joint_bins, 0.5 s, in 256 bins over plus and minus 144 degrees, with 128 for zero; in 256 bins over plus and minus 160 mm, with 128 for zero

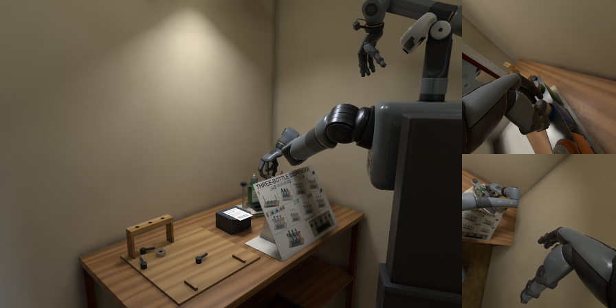R joints 143 30 -81 62 -69 105 -149, 386 118 691, -7 -39 -92, 89 39 -23, 96, tips 17 -13 122, 29 106 123, 6 107 125, -18 107 121. L joints 41 43 -23 54 21 -112 124, 568 543 189, -1 0 -100, 62 -79 -1, 40, tips 17 -19 123, 26 -75 125, 6 -75 124, -13 -40 66. Torso joints 790. Base. Camera -967 267 653, 93 29 -23, 29 -96 -1

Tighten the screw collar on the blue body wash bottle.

128 128 128 128 128 128 128 255 128 128 128 128 128 128 128 128 128 128 128 128 128 128 128 128 128 128 128 78 128 124 128 128 133 128 128 132 128 128 128 128 128 128 128 128
